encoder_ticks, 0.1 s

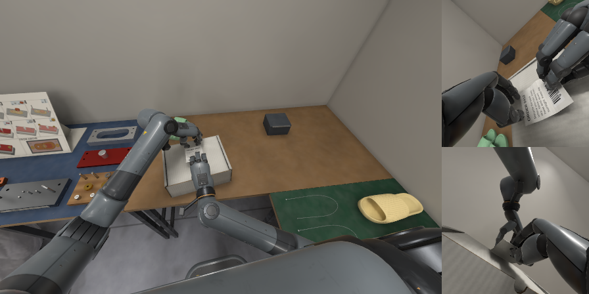R joints -1 21 -54 117 96 56 -95, 500 6 957, 89 1 -46, 46 0 89, 0, tips 17 46 122, 24 56 124, 6 58 124, -13 51 119. L joints 33 20 -30 96 50 -73 -33, 598 13 952, 15 -1 -99, -28 96 -5, 23, tips 17 -27 123, 25 -66 124, 6 -67 124, -14 -67 121. Torso joints 726. Base. Head -12 50. Camera 126 -16 1476, 63 -13 -77, -21 -98 0
2039,2283,1431,3378,3142,2690,969,0,17,46,122,24,56,124,6,58,124,-13,51,119,2423,2277,1707,3142,2616,1217,1677,23,17,-27,123,25,-66,124,6,-67,124,-14,-67,121,726,0,0,2048,1912,2618

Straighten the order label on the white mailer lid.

2039,2284,1431,3379,3142,2690,969,0,21,68,110,23,40,117,6,48,120,-13,51,119,2422,2276,1706,3142,2614,1217,1678,23,17,-27,123,25,-67,124,6,-67,124,-15,-67,121,726,0,0,2048,1913,2616
